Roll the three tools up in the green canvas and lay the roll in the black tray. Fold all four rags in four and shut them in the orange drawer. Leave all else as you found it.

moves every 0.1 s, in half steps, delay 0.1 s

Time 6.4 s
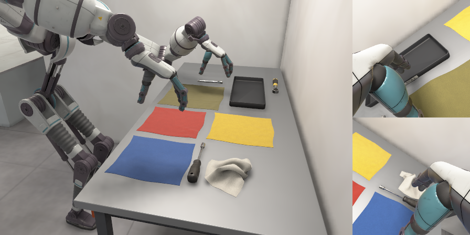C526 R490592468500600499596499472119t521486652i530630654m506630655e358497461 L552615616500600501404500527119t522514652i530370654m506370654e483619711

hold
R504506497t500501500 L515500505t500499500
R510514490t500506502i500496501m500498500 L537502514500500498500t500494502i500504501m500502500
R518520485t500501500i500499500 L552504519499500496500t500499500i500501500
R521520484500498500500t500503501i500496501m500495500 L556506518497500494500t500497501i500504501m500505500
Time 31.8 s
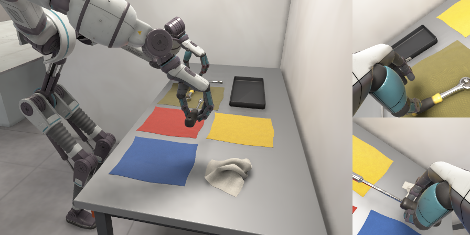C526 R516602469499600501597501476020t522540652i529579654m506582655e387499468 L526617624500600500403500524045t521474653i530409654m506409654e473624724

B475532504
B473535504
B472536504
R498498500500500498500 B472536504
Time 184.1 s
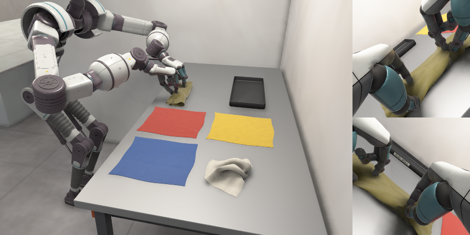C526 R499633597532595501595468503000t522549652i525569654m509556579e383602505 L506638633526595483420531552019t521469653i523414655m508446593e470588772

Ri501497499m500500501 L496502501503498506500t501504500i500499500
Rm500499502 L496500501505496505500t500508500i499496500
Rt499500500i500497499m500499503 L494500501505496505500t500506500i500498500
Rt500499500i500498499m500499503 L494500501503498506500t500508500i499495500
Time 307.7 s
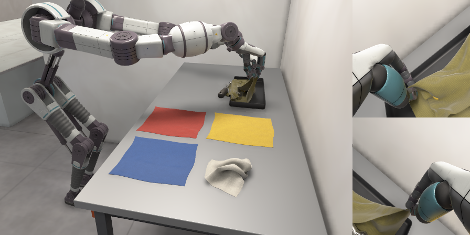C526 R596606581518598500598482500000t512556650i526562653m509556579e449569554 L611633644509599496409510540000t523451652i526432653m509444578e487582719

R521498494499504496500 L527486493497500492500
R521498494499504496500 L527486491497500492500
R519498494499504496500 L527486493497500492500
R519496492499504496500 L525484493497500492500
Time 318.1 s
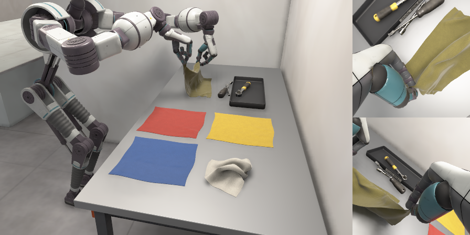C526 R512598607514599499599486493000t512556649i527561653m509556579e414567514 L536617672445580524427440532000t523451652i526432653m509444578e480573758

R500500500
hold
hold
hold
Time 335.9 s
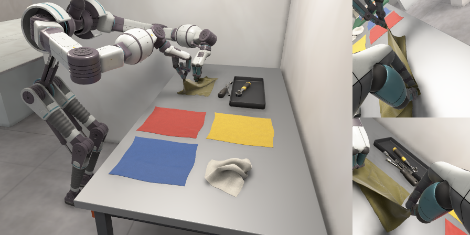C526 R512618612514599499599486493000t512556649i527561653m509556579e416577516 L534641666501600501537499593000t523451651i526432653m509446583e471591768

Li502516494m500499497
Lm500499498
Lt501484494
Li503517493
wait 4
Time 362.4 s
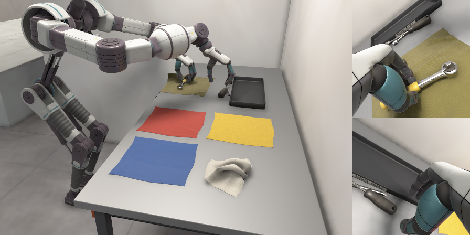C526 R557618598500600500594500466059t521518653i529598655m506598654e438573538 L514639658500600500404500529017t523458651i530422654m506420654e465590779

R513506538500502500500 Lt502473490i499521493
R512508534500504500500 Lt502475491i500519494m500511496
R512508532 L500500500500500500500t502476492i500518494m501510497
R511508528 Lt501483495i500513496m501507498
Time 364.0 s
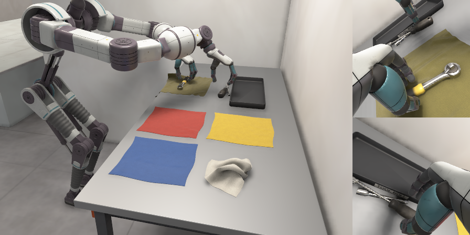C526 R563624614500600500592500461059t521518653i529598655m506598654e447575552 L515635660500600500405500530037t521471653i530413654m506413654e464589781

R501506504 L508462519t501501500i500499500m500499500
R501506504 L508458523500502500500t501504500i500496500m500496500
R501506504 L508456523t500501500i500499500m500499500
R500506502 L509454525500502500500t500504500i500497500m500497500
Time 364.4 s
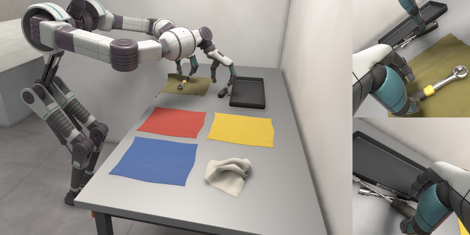C526 R563626615500600500592500461059t521518653i529598655m506598654e447576553 L516628664500600500405500531043t521474653i530410654m506410655e462584785

R500508500 L508456523m500498500
L507470515t500502500
L503490506
hold
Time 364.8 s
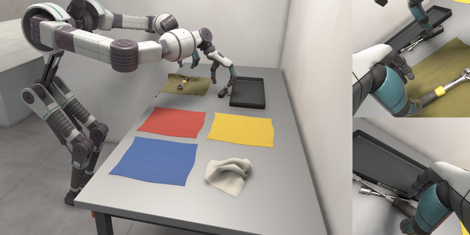C526 R563627615500600500592500461059t521518653i529598655m506598654e447577553 L518619668500600499405501532049t521477653i530407654m506407655e461580788

hold
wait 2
R500498502
hold
hold
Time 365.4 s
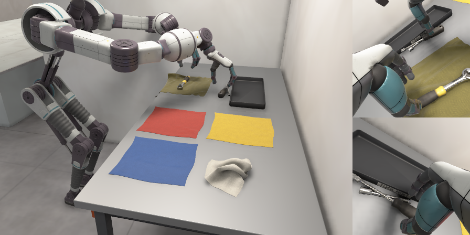C526 R563627615500600500592500461059t521518653i529598655m506598654e447577553 L518619669500600500405500532050t521477653i530407654m506407655e461580788

R498500500
hold
hold
R500510500 L513492514
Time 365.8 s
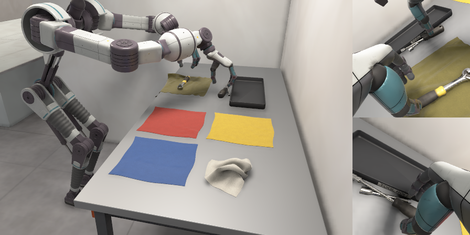C526 R563627615500600500592500461059t521518653i529598655m506598654e447577553 L518619669500600500405500532050t521477653i530407654m506407655e461580788

R500522500 L525486528
R500528500 L533482535e489480516
R500526500500502500500 L534482532
R500522498 L534480530
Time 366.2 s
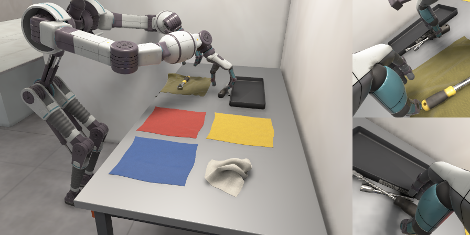C526 R563631615500600500592500461059t521518653i529598655m506598654e447579553 L523617674500600500405500532050t521477653i530407654m506407655e459578790

R500522498 L534484530
R500518500 L536484528
R500514500 L535486526
R500512500500502500500 L535486524
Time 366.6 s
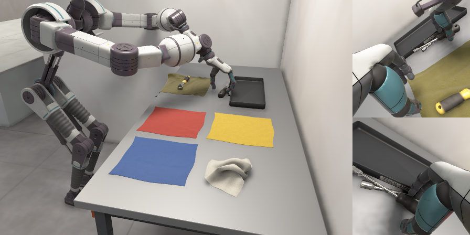C526 R563635615500600500592500460059t521518653i529598655m506598654e447581553 L530613680500600500405500532050t521477653i530407654m506407655e458576792

R500510500t500501500i500498500m500499500 L537488524
Rt500502500 L537490522
R498510498t500508500i500495500m500498500 L538492521
R498510498t501517498i500490499m500494499 L540492517
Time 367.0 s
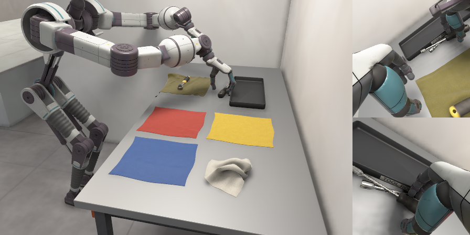C526 R563636615501600500592499460057t522520653i529596655m506598654e447582554 L537611685500600500405500532050t521477653i530407654m506407655e457575793

Rt501519497i500488498m500492499 L539492515
R498510500t502521495i500486497m500491499 L539496513e505494495
R498506500t500508498i500494499m500497500 L539498513e505494495
R496502501t499486503i501507502m500500501 L537498512e507496493
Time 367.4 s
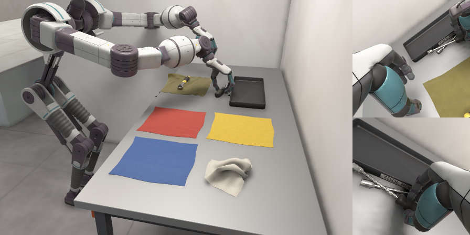C526 R562637615500600500591500460025t523541650i529583653m506589653e447582553 L545610688500600500405500532050t521477653i530407654m506407655e458574792

R496504501t498486504 L537500512e508500490
Rt499492502i500503501m500502501 L539500511500498498500e510502488
R500504500t500500501i500499500m500500501 L540500509e510502488
R500502500i500496500m500496500 L542500507500498500500e515496483
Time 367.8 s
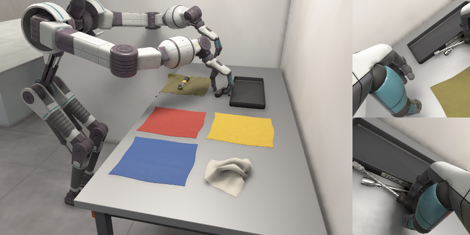C526 R562638615500600500591500460041t521529653i530589655m506591654e446583553 L553609690500600499405500531050t521477653i530407654m506407655e460574790

R498504500t500502500i500495500e502494500 L542500507e515498481
R498504500t500502500i499500500m500495500 L544500506502498498500e515500481
R498504500t500504499i500499500m499500500 L544500506
R498508500t501515497i500492498m500497499 L545500502500498498500
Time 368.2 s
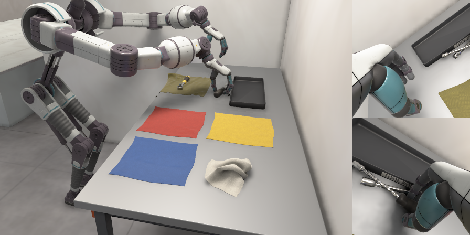C526 R561638615500600500592500460034t522531653i529586655m506586654e447582553 L562609692500600500405500530050t521477653i530407654m506407655e463574787

R500506500t501520495i500487497m500495498 L545500502
Rt502525492i500483495m500492497 L547500502500498500500
Rt503528490i500480494m500491497 L547500500
R500502500 L548500497500496498500
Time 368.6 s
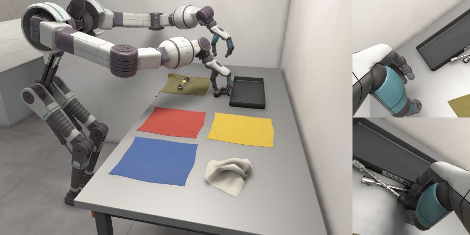C526 R561639616500600500591500460024t522540652i530583654m506584653e446583553 L572609692499600500404500529050t521477653i530407654m506407655e467574781

Rt503528490i499478493m501490497 L548502495
L548500495
L546500496502498500500e521492468
L530500497
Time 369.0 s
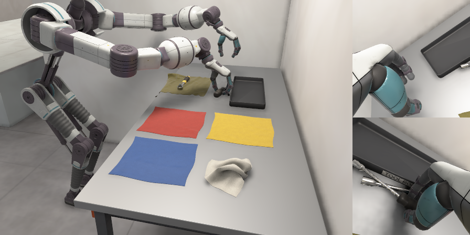C526 R561639616500600500591500459023t522540652i530583654m506584653e446583553 L582609692500600499404500528050t521477653i530407654m506407655e471575775

hold
L500500500500500498500
hold
hold
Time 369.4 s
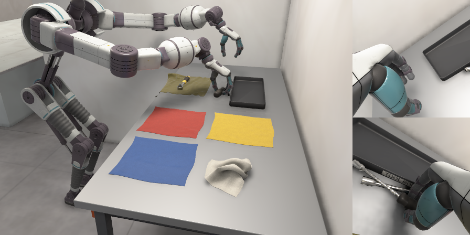C526 R561639616500600500591500460023t522540652i530583654m506584653e446583553 L584609691500600500404500527050t521477653i530407654m506407655e473574772

R498494502
R495484505
R493476507500498500500
R493472507
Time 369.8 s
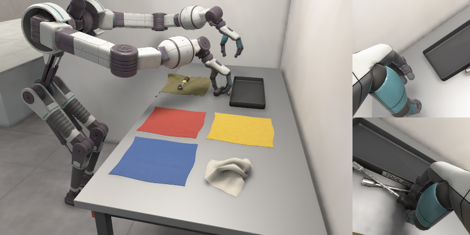C526 R561637616500600500591500460023t521540652i530583654m506584654e446582553 L584609691500600500404500527050t521477653i530407654m506407655e473574772

R493472507
R495474505
R495476505
R495474507500498500500
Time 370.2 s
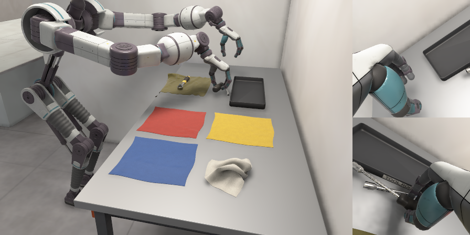C526 R559632617500600500592500460023t521540652i530583654m506584654e447580552 L584609691500600500404500527050t521477653i530407654m506407655e473574772

R493474507e502482498
R493474507
R493476505
R495478507
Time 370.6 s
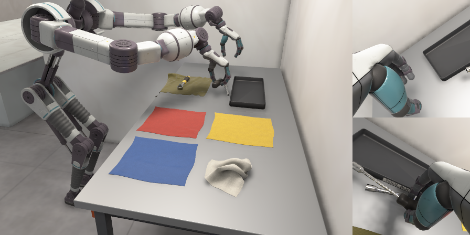C526 R558627619500600500592500461023t521540652i530583654m506584654e447577552 L584609691500600500404500527050t521477653i530407654m506407655e473573772

R497484505
hold
hold
hold
R478500512500496500500 L502500500
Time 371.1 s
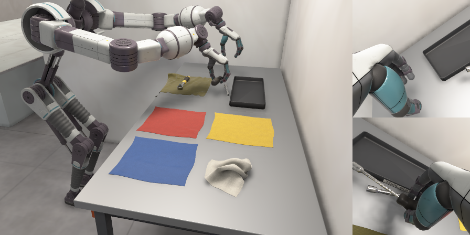C526 R557624620500600500592500461023t521540652i530583654m506584654e447576552 L584609691500600500404500527050t521477653i530407654m506407655e473574772

R456500526500494500500 L504500497
R443500533500494500500e491502483 L504500497
R445500530500494500500e491500483 L503498495
R449500530500494502500e491502485 L503500495
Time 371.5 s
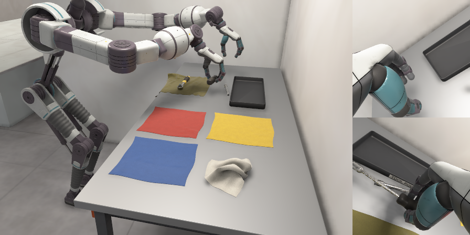C526 R550624624500600499593500464023t521540652i530583654m506584654e445577549 L585609691500600500404500527050t521477653i530407654m506407655e473574771

R450502529502494502500e492504489 L503500493
R454502529502494502500t505528489m500490497e492504489 L503500493
R456502526500494500500e495504493 L501500494
R458504524500494502500e495506493 L499502494
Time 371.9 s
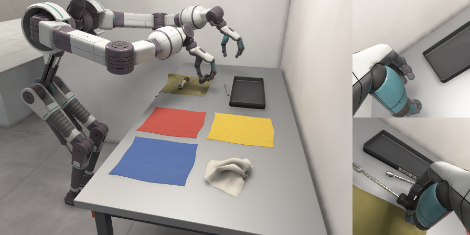C526 R540625630500600500595500468023t521540652i530583654m506584654e444577546 L586609690500600500404500527050t521477653i530407654m506407655e474573770

R460502524500494502500e495504493 L501500494
R465502521500494502500e495504493 L501498492
R469504518500494500500e495504493 L501500492
R472504515500494500500 L499500492
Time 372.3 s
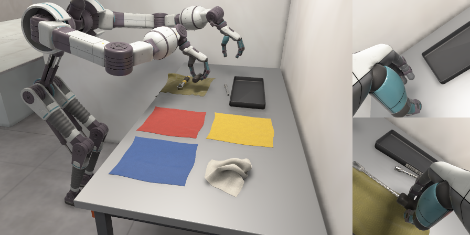C526 R532625635500600500596500472023t522540652i530583654m506584654e443578545 L586609688500600500404500527050t521477653i530407654m506407655e474574769

R474504515500494502500 L499500492
R480504512500494502500 L498500490
R484506511502494500500 L498500490
R487508508502496500500 L498500488500498500500
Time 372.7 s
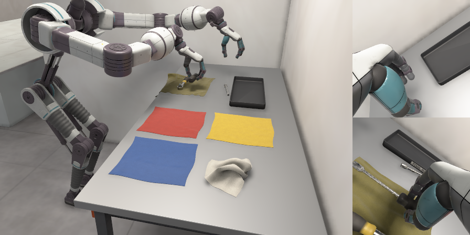C526 R526626638500600499597500476023t522540652i530583654m506584654e442579544 L585609687500600500404500527050t521477653i530407654m506407655e475574768

R489510506 L496500489500496500500
R491514504 L496502487500496500500
R491520504 L494504487500496500500
R491524506500498500500 L493504485500496500500
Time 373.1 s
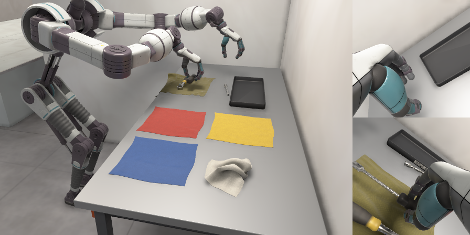C526 R524629639500600500598500478023t522540652i530583654m506584654e441581544 L585609684500600500403500525050t521477653i530407654m506407655e475574767

R493524505e498508500 L493506483500494500500t500499500m500501500
R494524503e498506500 L492506481
R494522501 L490506479500496500500
R494522501 L490506479500496500500
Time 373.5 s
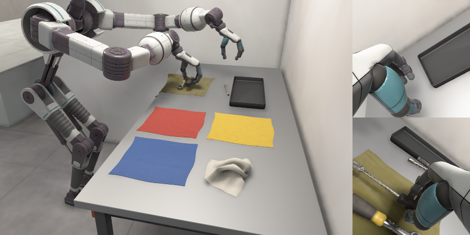C526 R522634640500600500598500479023t522540652i530583654m506584654e441583544 L583611681500600500402500522049t521477653i530407654m506408655e476574766

R496520503 L490508477500494500500i500501500
R498514502500498500500 L492510477500494500500
R498510502 L489510476500496500500
L489510476500496500500
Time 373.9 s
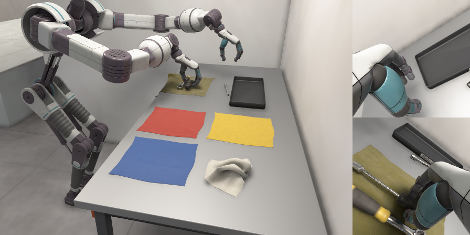C526 R522638641500600500598500479023t522540652i530583654m506584654e440586544 L581612676500600500402500518048t521476653i530408654m506408655e477576764

L489508476500496500500
L490508477500494500500e506498489
Rt503521493i500484495m500492497 L490508477
Rt501507498i500494499m500497499 L490508477500496500500
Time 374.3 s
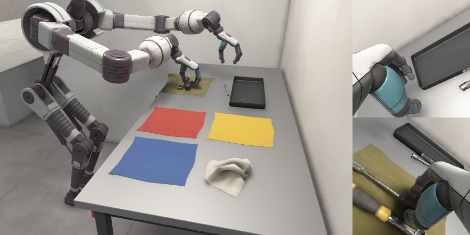C526 R521638641500600500598500480023t522540652i530583654m506584654e440586544 L579614671500600499401500515048t521476653i530408654m506408655e478576761

Rt500499500i500501500m500501500 L489510476500496500500t500499500i500501500m500501500
L490510477500494500500t500497500
Ri500501500m500501500 L492510477t500499500
R500496498t500500499i500501500m500501500 L492508479500496500500
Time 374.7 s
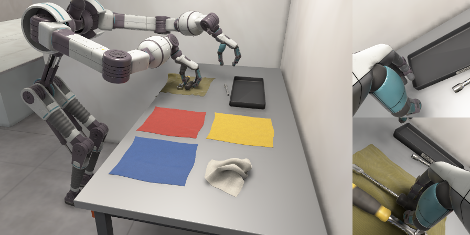C526 R521638641500600500598500480027t522537652i530584654m506585654e440586544 L577616666500600499401500511046t521475653i530409654m506409655e479577759

R500490498t500499500i500502500m500502500 L492508479
R499482496t500497500i500503500m500503500 L492508479500498500500
R497476496i500502500m500502500 L492508481500496500500
R499470496t500494501e501480496 L492510481
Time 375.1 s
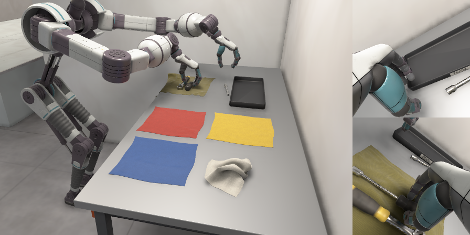C526 R521636640500600500598500480030t522536652i530587654m506587654e440585544 L576618662500600499400500509046t521475653i530409654m506409655e480578756

R499466496t500494501e503476495 L492510481
R499464494m500499500 L492510479500498500500e506498487
R499466492 L492510479
R499466492 L492506479500496500500
